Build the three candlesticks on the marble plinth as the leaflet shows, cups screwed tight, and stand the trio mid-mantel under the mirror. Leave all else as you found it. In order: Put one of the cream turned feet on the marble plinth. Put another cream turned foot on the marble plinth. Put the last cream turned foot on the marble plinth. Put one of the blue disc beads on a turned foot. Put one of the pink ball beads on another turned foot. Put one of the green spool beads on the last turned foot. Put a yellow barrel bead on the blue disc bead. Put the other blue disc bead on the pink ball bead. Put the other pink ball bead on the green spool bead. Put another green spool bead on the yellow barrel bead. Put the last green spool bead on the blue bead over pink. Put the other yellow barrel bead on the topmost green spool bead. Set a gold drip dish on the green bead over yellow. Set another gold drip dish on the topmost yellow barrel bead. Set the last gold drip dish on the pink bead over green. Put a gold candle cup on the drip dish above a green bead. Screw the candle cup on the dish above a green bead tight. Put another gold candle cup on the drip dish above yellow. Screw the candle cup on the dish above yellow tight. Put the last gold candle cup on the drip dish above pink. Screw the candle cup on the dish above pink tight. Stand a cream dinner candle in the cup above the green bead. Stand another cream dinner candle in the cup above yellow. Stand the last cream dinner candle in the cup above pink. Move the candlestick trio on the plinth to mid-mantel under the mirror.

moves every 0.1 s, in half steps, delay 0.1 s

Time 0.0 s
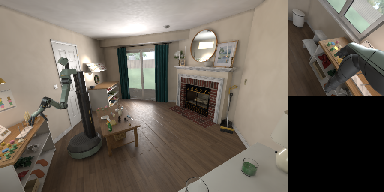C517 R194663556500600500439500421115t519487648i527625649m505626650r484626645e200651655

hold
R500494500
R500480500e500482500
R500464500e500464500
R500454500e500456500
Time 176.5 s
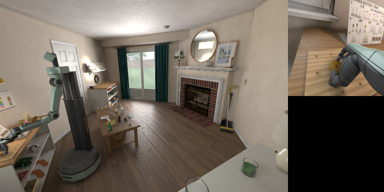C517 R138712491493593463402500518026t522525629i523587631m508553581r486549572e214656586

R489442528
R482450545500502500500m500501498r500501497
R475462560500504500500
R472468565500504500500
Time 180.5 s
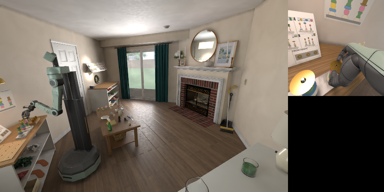C517 R085680619485593466408500540026t522525629i522587631m508554576r486551567e204657618

hold
hold
R501506498499500502500
R503510499497500505500
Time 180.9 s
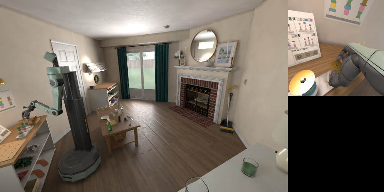C517 R085680619484593466409499541026t522525629i522587631m508554576r486552567e204657618

R502512501
R500512500
R500514500
R500516500
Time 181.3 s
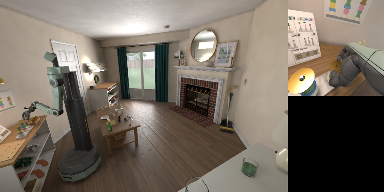C517 R086683619483592465409498541026t522525629i522587631m508554576r486552567e206658618

R500516500
R500516500t500507498i501491497
Rt500502499i500497499
Rt500499500i500501500
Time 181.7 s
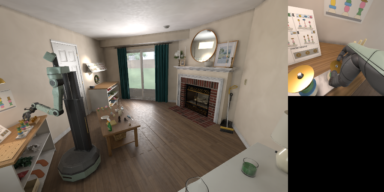C517 R086687619483592465409498541026t522525630i522587631m508554576r486552567e207658617

R500500500
Rt500498500i500501500
Rt500497501i500503500m500499504r500499503
Rt499497502i499504502m500499508r500499506
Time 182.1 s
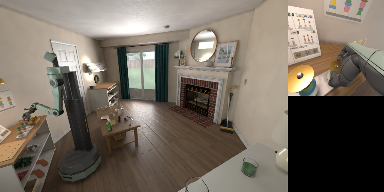C517 R086687619483592465409498541029t522523630i522588631m508554576r486552567e207658617

Rm500498509r500499506
Rt500500501m500500507r500499506
Rm500500505r500499505
Rm500501503r500498505
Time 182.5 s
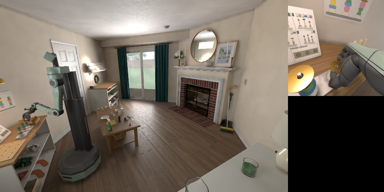C517 R086687619483592465409498541032t521521631i521591633m508552587r486550575e207658617

hold
Rm500500501
hold
Rt500498504i499504506
Rt501489513i498514514
Rt500477516i498525515
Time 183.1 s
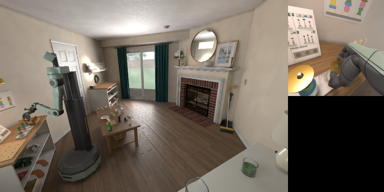C517 R086687619483592465409498541033t521521633i521593635m508552589r486548579e207658617

Rt499472510i500523508
Rt500480503i501516500
Rt499491500i501507499
Rt498496499
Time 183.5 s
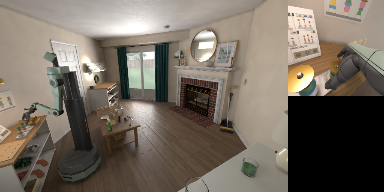C517 R086687619483592465409498541077t521491648i519622649m508552589r486548579e207658617

hold
hold
R503500511503498499500t500503501i500498501
R503502527506496497500t500507501i500495501
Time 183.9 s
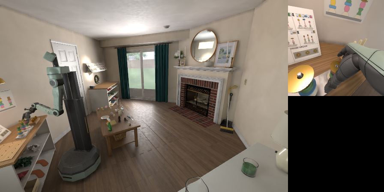C517 R086687619483592465409498541083t519487647i520625648m508552589r486548579e207658617

R502502549512492495500t500509501i500492501
R499504571520488493500t500510500i500491501
R490504586526486491500t500510500i500491500
R479506594528484491500t500510500i500491500
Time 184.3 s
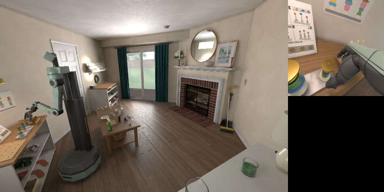C517 R086687630488595473406498535067t520498649i520616650m508552589r486548579e204657620

R462506587528482491500t500510500i500490500
R447508573526484490500t500511500i500490500
R446516555523488492500t500511500i500490500
R456526537516492495500t500510500i500490500
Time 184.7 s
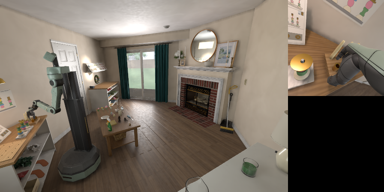C517 R079689649497600491402499522048t520511649i520603650m508552589r486548579e191652626

R476530518510496499500t500509500i500489500
R492524507506498501500t500499500i500498500
R498514499t500505499i500493499m500500498r500500498
Rt500501500i500498500m500501500r500500501
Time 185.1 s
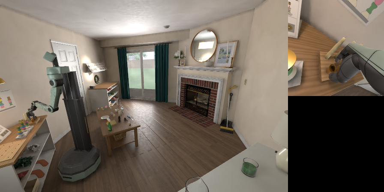C517 R073695655500600500402500518032t520521649i520591650m508552589r486548579e184649628

R501502498t500504500i500497500m500500501r500500501
Rt500503500i500497500m500500501r500500501
Rt501509499i501490499m500500497r500500497
Rt500501500i499500500m499500500r501500500
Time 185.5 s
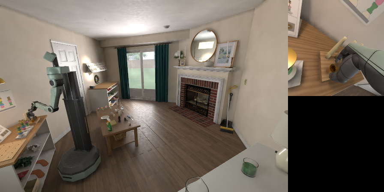C517 R073696655500600500402500518027t520524649i520588650m508552589r486548580e185649628

Rm500500501r500500501
Rm500500502
hold
R500506500t500499500
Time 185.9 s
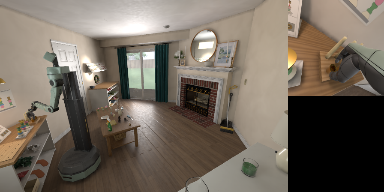C517 R073696655500600500402500518025t520525649i519587650m508552589r486548580e185649628

R500514500
R500522500
R501524498
R501520498
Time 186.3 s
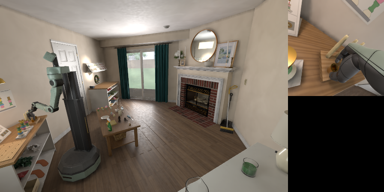C517 R073699655500600500402500518026t520525649i519588650m508552589r486548580e185649628

R500514500
hold
R500502500
hold
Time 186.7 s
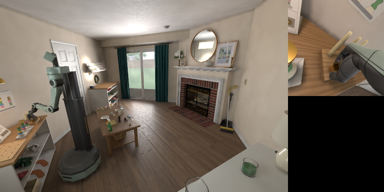C517 R073702655500600500402500518026t520525649i519588650m508552589r486548580e185650628

Rt500503500i500497500
Rt500505500i501496500
Ri501496500
Rt500504500i501496500
Rt500504500i500496500
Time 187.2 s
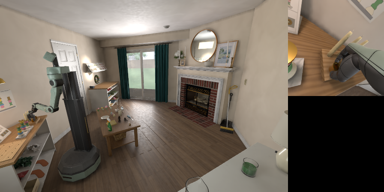C517 R073702655500600500402500518020t520529649i520584650m508552589r486548580e185650628

Ri500496500
Rt500504500i500496500
Rt500499500i500496500
Rt500503499i500497499
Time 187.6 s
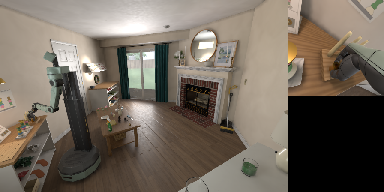C517 R073702655500600500402500518015t520532649i521580650m508552589r486548580e185650628

Rt500509498i501492498m500500497r500501497
Rt501516496i502487496m500500496r500500496
Rm500500496
R500496500t502515496i502486496m500500496r500500497
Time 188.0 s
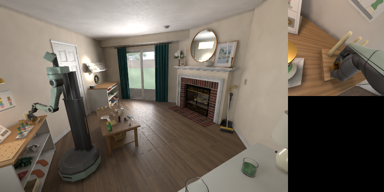C517 R073702655500600500402500518013t519534648i521579650m508552586r486549577e185650628

R500488500m500500496r500500497
R500476500m500500496r500500497
R502466501m500500496r500501497
R506452494m500500496r500501497
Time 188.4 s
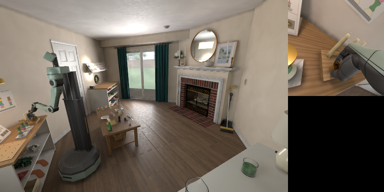C517 R073699655499600500402499518013t519534648i521579650m508553581r486549573e185650628

R512436484
R523428467m500501497r500501497
R538430448499502497500
R547436437
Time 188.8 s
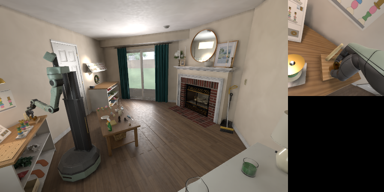C517 R076685650499600500402499518013t519534648i521579650m508553577r486550569e187650627

R549438434498502499500r500502499
R547438433
R547438433499502497500
R549444429
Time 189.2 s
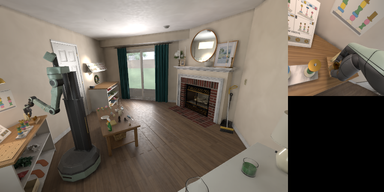C517 R087671635499600500402499520013t519534648i521579650m508554576r486552568e193654621

R548448424499502497500
R545458417
R541468411499502497500
R534480407
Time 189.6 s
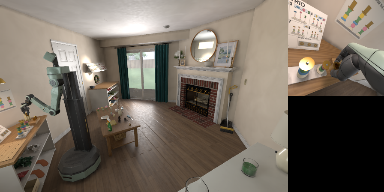C517 R097661618499600500402499521013t519534648i521579650m508554576r486552568e196655615

R530494402499502497500
R527506400
R524514401498502499500
R521518402
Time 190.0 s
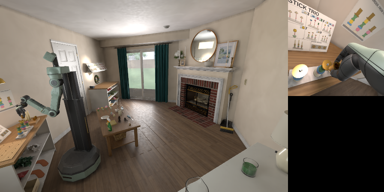C517 R104660597500600500403500523013t519534648i521579650m508554576r486552568e200656609

R518520402
R517522413500502500500
R513524432
R509524455
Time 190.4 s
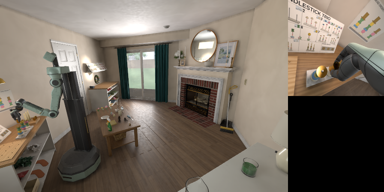C517 R108665577500600501403499525013t519534648i521579650m508554576r486552568e203657603

R506522478
R501516494
R500508500
hold
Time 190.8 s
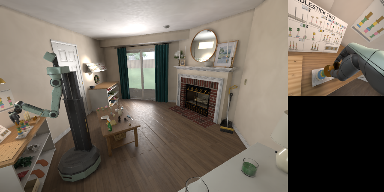C517 R109669573500600500403500525013t519534648i521579650m508554576r486552568e205657602

hold
hold
Rt503514497
hold
hold
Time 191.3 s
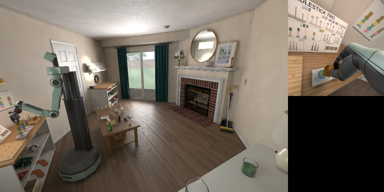C517 R109669573500600500403500524013t520534648i521579650m508554576r486552568e205657602

R501504498
R504508498
R504510498502500501500
R503508499
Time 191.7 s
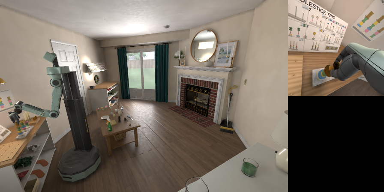C517 R109670572500600500403500524013t520534649i521579650m508554576r486552568e205657602

R502508501
R500508500
R500508500
R500506500
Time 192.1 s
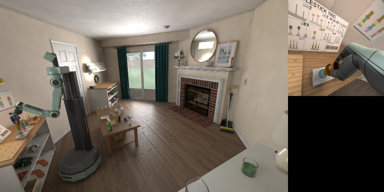C517 R109672572499600501403499524013t520534649i521578650m508554576r486552568e207657602

hold
hold
Rt501508498i501492498m500500501r500500501
Rt500496500i500504500m500500503r500499502
Rt498495500i502505500m500500504r500499503
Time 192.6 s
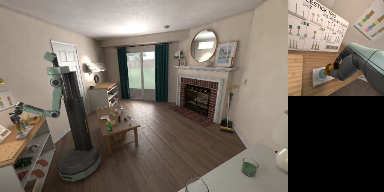C517 R109673572499600501403499524014t520533648i521579650m508554577r486552568e207658603

Rt491498500i508502500r500499503
Rt485503500i515497500m500500502
Rt483508500i516492500m500500502r500500502
Rt489509500i510491500
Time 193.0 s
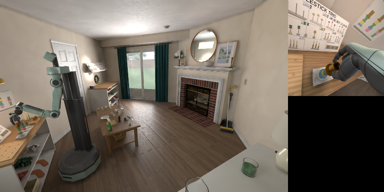C517 R109673572499600501403499524016t508532649i533580650m508553581r486551572e207658603

Rt499511500i501490499m500500502r500500502
Rt508514499i494487497
Rt513515498i492485495
Rt514510499i494490496m500500501
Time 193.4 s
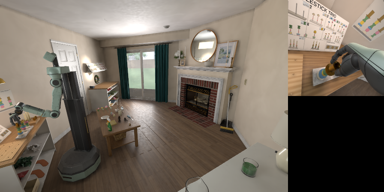C517 R109673572499600501403499524001t502541649i537570649m508553583r486551574e207658603

Rt514509499i494490496
Rt514510498i493490496r500500501
Rt515511497i493490495
Rt515512496i492489495
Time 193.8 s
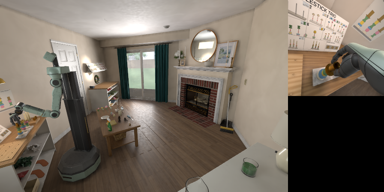C517 R109673572499600501403499524006t506538649i534573650m508553583r486551574e207658603

Rt515514496i493488495m500500501
Rt514515495i493487495
Rt513517495i495486495
Rt511518495
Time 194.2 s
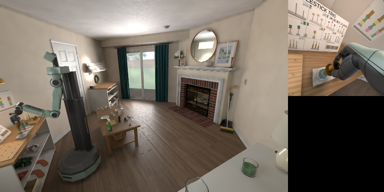C517 R109673572499600501403499524012t515534649i524577650m508553584r486551575e207658603

Rt504500500i498502500
Rt502496499i499505500
Rt501496499i500505500
Rt495498500i505502500
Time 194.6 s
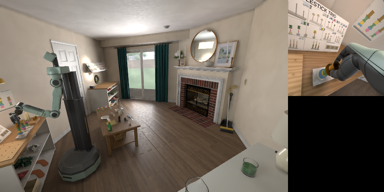C517 R109673572499600501403499524017t520531649i521581649m508553584r486551575e207658603

Rt487502500i512498500
Rt483507500i516493500
Rt485509500i514491500
Rt494510500i505491499
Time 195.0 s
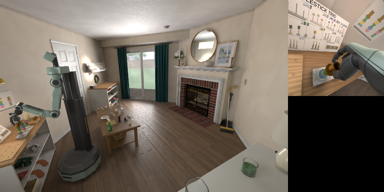C517 R109673572499600501403499524013t504534649i536578650m508553584r486551575e207658603

Rt505513500i496488498
Rt512515498i492485496
Rt515510499i494489497
Ri494490496
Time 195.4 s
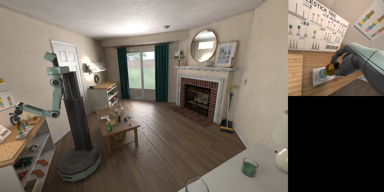C517 R109673572499600501403499524001t502541649i537570649m508553584r486551575e207658603

Rt514510499i493490496
Rt514511497i492490495
Rt515512497i492490495
Rt515513496i493489495
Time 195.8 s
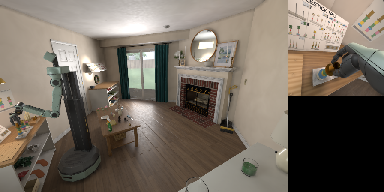C517 R109673572499600501403499524007t507537649i533573650m508553584r486551575e207658603

Rt515515495i494488495
Rt514516495i495486495
Rt512517495i496485495
Rt505500500i496501500
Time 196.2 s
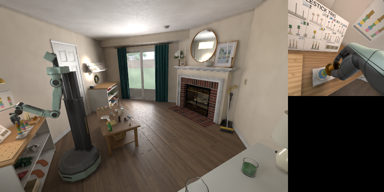C517 R109673573499600501403499524013t517534649i524577650m508553584r486551575e207658603

Rt502498499i498504500
Rt501496499i499505500
Rt498497500i503503500
Rt490500500i509500500
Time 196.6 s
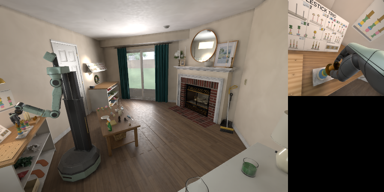C517 R109673572499600501403499524018t520530648i521582650m508553584r486551575e207658603

Rt484505500i515495500
Rt483509500i515492500
Rt491510500i509491500
Rt501512499i500489498
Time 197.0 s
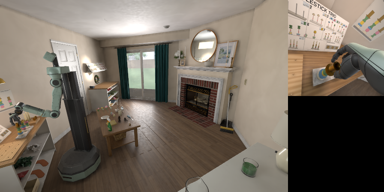C517 R109673572499600501403499524010t501535649i539576650m508553584r486551575e207658603

Rt510514498i493486496
Rt513515498i492486495
Rt514510500i494490497
Rt515509499i494490496
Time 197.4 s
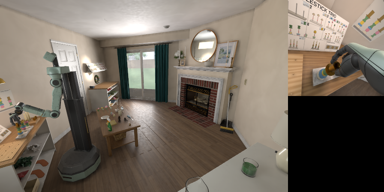C517 R109673572499600501403499524002t503541648i537570649m508553584r486551575e207658603

Rt515510498i493490496
Rt515511497i492490495
Rt515513496i492489495
Rt515514496i493488495
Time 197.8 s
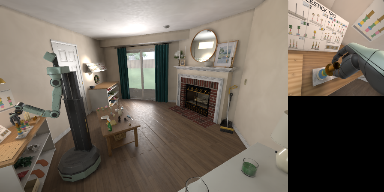C517 R109673572499600501403499524009t509536649i531574650m508553584r486551575e207658603

Rt514516495i494487495
Rt512517495i495486495
hold
Rt502499499i498502500
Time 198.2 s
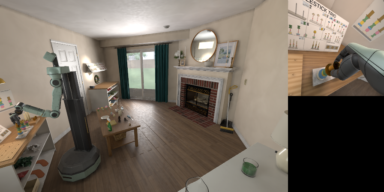C517 R109673572499600501403499524013t519533649i521578649m508553584r486551575e207658603

Rt501496499i500505500
Rt499496499i501505500
Rt494498500i507502500
Rt486503500i513497500
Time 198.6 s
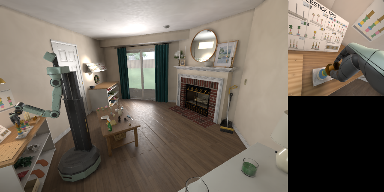C517 R109673572499600501403499524019t519530648i522583649m508553584r486551575e207658603

Rt483508500i516492500
Rt487510500i512491500
Rt497510500i504491499
Rt507513499i496488497
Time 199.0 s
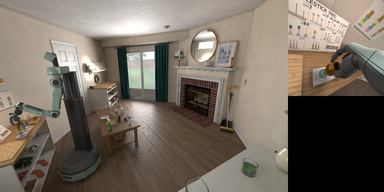C517 R109673572499600501403499524007t501538649i540574650m508553584r486551575e207658603

Rt512515498i492485495
Rt514510500i493490497
hold
Rt514510498i493490496
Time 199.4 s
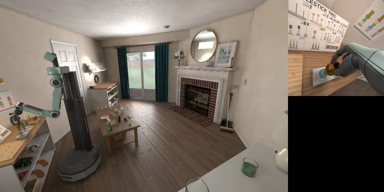C517 R109673572499600501403499524003t504540649i536571649m508553584r486551575e207658603

Rt514511497i493490495
Rt515512496i492489495
Rt515514496i493489495
Rt515515495i494488495
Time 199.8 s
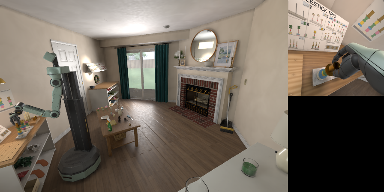C517 R109673572499600501403499524010t510535649i530575650m508553584r486551575e207658603

Rt513517495i495486495
Rt511517495i496485496
Rt504500499i497501500
Rt502497499i499504500
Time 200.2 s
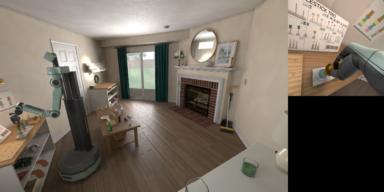C517 R109673572499600501403499524013t519533649i521578650m508553584r486551575e207658603

Rt501496500i500505500
Rt496497500i504503500
Rt489501500i511499500
Rt483506500i516494500
